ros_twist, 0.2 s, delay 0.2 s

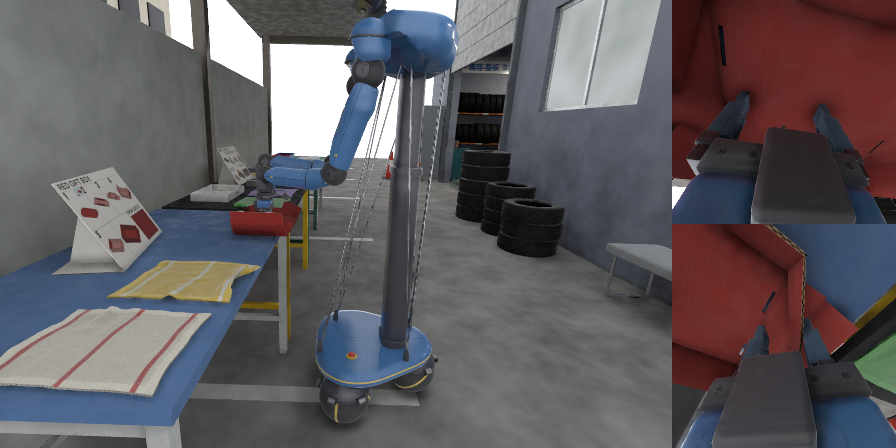R 500 -200 848, 0 0 -100, 63 -78 0, 49. L 467 24 815, 0 0 -100, -5 -100 0, 94. Base. Camera 195 1505 1232, -2 -97 -26, -100 1 3

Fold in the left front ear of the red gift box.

right_twist: {linear: {x: 0.000, y: 0.000, z: 0.000}, angular: {x: 0.00, y: 0.00, z: 0.00}}
right_gripper: {position: 0.048}
left_twist: {linear: {x: 0.000, y: 0.000, z: 0.000}, angular: {x: 0.00, y: 0.00, z: 0.00}}
left_gripper: {position: 0.094}
cmd_vel: {linear: {x: 0.000, y: 0.000}, angular: {z: 0.00}}
